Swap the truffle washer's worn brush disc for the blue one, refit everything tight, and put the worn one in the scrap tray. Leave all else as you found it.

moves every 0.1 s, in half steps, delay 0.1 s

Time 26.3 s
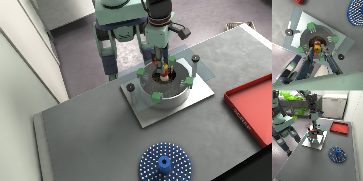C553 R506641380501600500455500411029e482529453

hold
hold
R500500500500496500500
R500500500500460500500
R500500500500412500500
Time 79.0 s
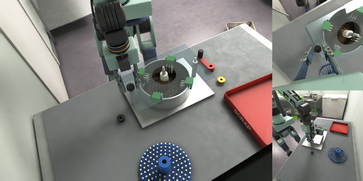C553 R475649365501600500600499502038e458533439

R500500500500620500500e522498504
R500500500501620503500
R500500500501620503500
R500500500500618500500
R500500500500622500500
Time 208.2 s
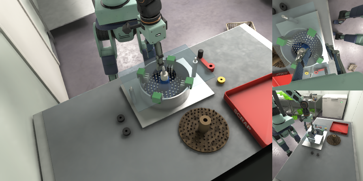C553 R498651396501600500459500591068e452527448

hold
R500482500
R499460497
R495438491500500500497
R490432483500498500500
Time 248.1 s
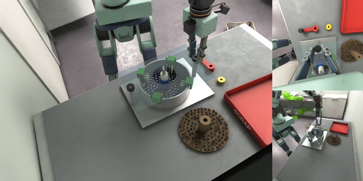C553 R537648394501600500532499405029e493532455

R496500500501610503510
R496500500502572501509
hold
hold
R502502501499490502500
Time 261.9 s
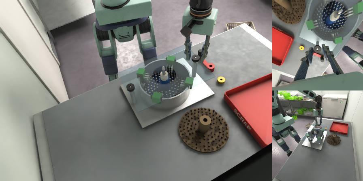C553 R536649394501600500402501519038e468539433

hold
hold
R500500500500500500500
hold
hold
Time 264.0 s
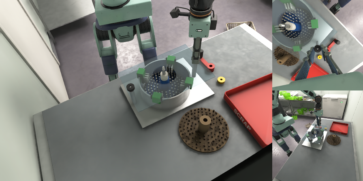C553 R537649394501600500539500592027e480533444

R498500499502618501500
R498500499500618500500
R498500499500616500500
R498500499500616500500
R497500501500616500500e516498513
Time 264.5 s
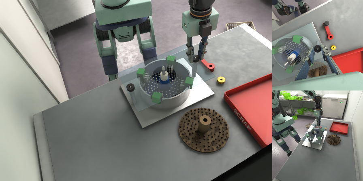C553 R537649394501600500600499507027e486532450

R497500501499618502500
R497500501501616503500
R497500501502618501500
R497500501502610501500
R497500501501584503500
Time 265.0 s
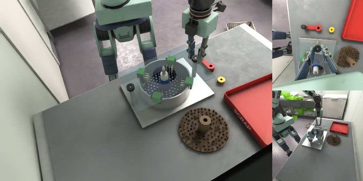C553 R537649394502600500552499415027e492532454

R497500501501552503500
R496500499501538503500
R496500499502536501500
R496500499502534501500
R497500501502534501500
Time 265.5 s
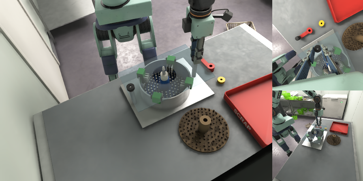C553 R537649394501600500508500400027e494533456

R497500501502528501500
R496500499502518501500
R500500500500498500500
hold
hold
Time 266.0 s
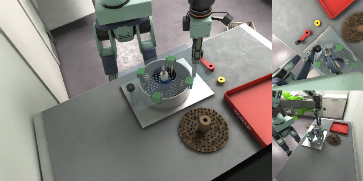C553 R537649394501600500494500400027e495533456

hold
hold
R500500500500508500500
R500500500500518500500
R500500500500516500500
hold
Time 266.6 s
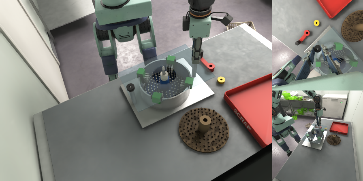C553 R537649394501600500488500401027e495533457

hold
R500500500500506500517
hold
hold
hold
R500500500500500500500
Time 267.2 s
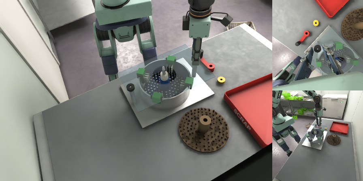C553 R537649394501600500486500401044e495533457

hold
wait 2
R500478500
R500456500500498500500
R506444502500484500500
R511448504500468500500
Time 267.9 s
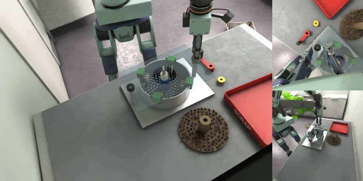C553 R537643394501600500488500401044e493530459

R519468507500444500500
R522490511500422500503
R529506514499404502500
R533512515499394502500
R535512516500390500500
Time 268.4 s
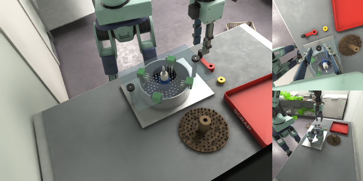C553 R543638397501600500554499416047e491530458

R533510515500390500500
R529514514500398500500
R527520513500408500500
R523536511500418500500
R522552511500426500500
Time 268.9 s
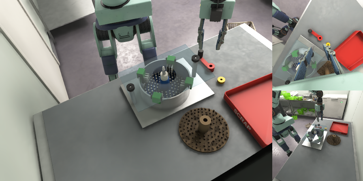C553 R551642401501600499600499494047e492533453

R518564509500440500500
R514564508501454498500
R509550506501468498500
R505534504500480500500
R506520502500488500500
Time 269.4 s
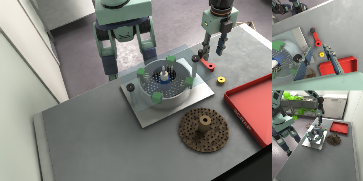C553 R555657403501600500592499539047e496539447

R504512501500492500500
hold
hold
hold
R500518500
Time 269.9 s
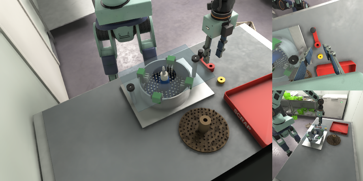C553 R555660403501600500590500543047e496540446

R500538500
R500552500
R500552500
R499546502
R500532500
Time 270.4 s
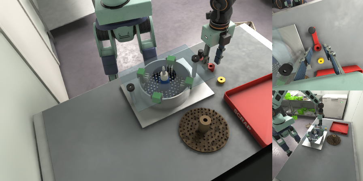C553 R555672403500600500590500543047e500545443

R500518500
R500512500
hold
R500502500
R500500500500500500474
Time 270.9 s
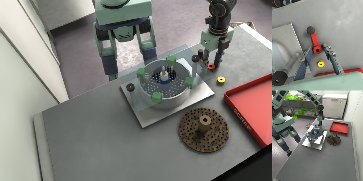C553 R555675403501600500590500543047e501547442

hold
hold
hold
hold
hold
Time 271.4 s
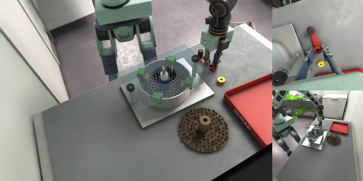C553 R555675403501600500590500543031e501547442

hold
hold
R498478499
R494452498
R485422494500502500500
R477402489
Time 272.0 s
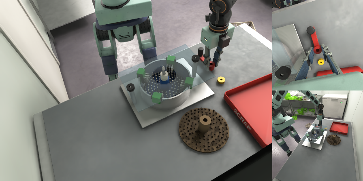C553 R554668403501600500590500543031e497542445

R471390486
R469392486
R469414486502502501500
R462436481
R440456472502502501500
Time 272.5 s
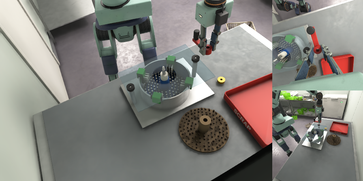C553 R546642399501600500591499542031e486531451

R417464461500504500500
R399466451500504500500
R393466449500504500500
R396470453501504503500
R407476457501504503500
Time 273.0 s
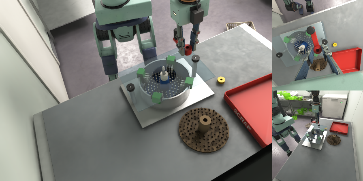C553 R522632387502600500592498539031e473526453

R428498465499504502500
R446520474
R469532486
R486530492500500500500
R494522498
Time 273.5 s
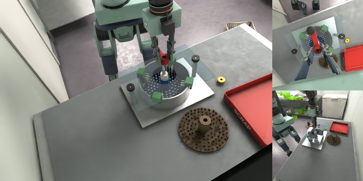C553 R506634380501600500593499537031e470527450

R498514499
R500506500
R500502500
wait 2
R500502500
R500506500
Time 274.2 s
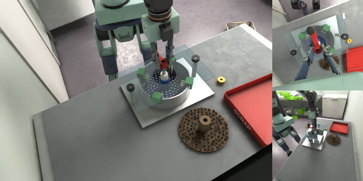C553 R506637380501600500593499537031e470527450

R500508500
R500508500
R500510500
R500510500
R499510502
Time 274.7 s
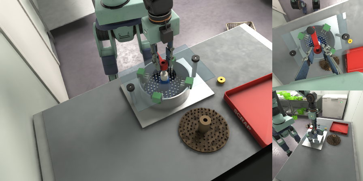C553 R506640379501600500593499537031e470528449

R499508502
R500510500
R500510500
R500510500
R500508500
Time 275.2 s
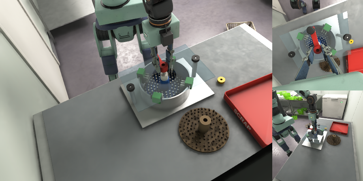C553 R506642380501600500593499537031e471528448

R500506500
hold
hold
hold
R500512500
R500524500
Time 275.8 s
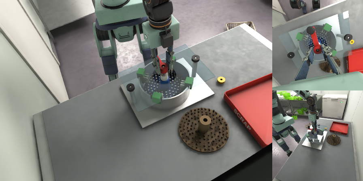C553 R506644380501600500593499537031e471529447

R500524500
R500514500500500500516
R500506500
hold
hold
